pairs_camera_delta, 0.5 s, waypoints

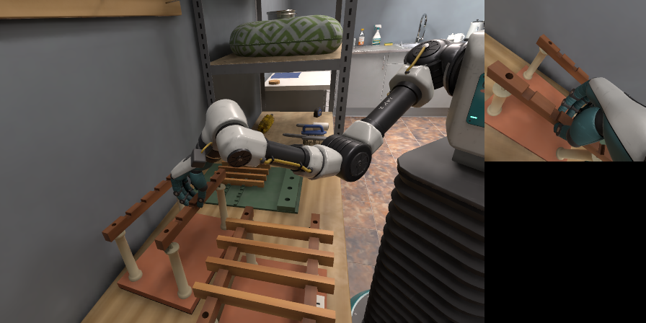R -115 95 619, 10 87 48, -95 -6 30, 14, tips 16 32 125, 21 61 125, 4 61 125, -12 59 122, -28 57 110. Base. Camera 583, -9 -88 -47

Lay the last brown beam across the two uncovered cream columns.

position x=+0 y=+10 z=+5 rotation rx=+0.0 ry=-0.3 rz=-0.1 grip=-13 thumb thumb_x=-2 thumb_y=+12 thumb_z=-3 index index_x=+0 index_y=-5 index_z=-1 middle middle_x=+0 middle_y=-3 middle_z=-1 ring ring_x=+0 ring_y=-3 ring_z=-1 little little_x=+0 little_y=+0 little_z=+0 | base forward=+0 left=+0 turn_left=+0.0
